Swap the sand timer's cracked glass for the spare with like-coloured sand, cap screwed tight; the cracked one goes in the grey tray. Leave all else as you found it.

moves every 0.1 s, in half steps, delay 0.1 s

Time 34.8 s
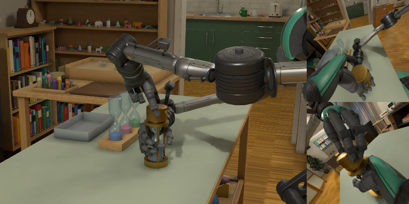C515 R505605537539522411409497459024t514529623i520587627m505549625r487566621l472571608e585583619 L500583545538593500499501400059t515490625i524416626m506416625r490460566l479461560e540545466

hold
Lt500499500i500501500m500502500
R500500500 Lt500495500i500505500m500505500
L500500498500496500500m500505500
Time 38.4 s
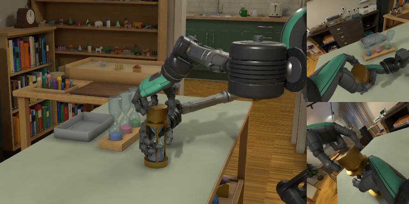C515 R504605537530522407405496469024t515530623i520587627m504549625r487567621l472571608e589582621 L500583545516593533590499457060t515491624i524416626m506416626r490460559l478459552e542537437

R500500498500492498500 L493500503502576498500r500500503l501501506
R500500498500492500500 L493500505502576498500r500500502
R500500500500492500500 L493500505500582500500r500500502l500501504
R500500500500492500500 L497500505500586500500r500500502l500500502
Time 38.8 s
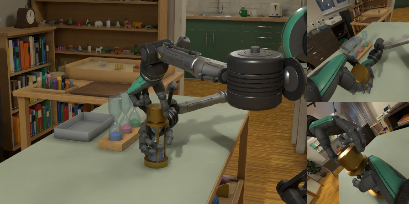C515 R504605537535522409407496463024t515529623i520587627m504549625r487567621l472571608e587582620 L499583545532593519552499415059t515490624i524416626m506416626r490460563l479461558e540544444

R502500500502492500500 L499498506500584500500r500500502
R502500500502492498500 L499498504502574500500r500500502
Rt499505499m501492496r500499500l501500500 L500498502502544500500
R500500498 L500500500500516500500
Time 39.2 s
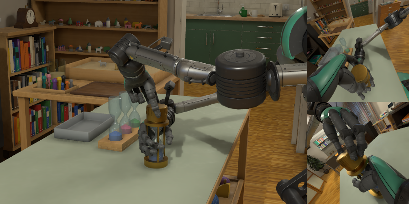C515 R505605538539522411409497459024t515530623i520587627m504549625r487567621l472571608e585582619 L499583545538593502504500400059t515490624i524416626m506416626r490460566l478461559e540546463

hold
hold
hold
hold
R500500498498500500500 Lt500495500i500504500m500505500
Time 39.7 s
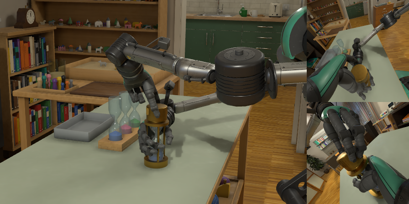C515 R505605538539522411409497459023t515530622i520587627m504549625r487566621l473571608e585582619 L499583545538593501503500400059t515490624i524416626m506416626r490460566l478461559e540546464

L498500500500498500500
L498500500500496500500i500504500m500505500
R500502498500500500500 L500500500500492500500t500501500i500499500m500500499
L500500498500478500500t500494500i499503500m500503499r500500499e497500458
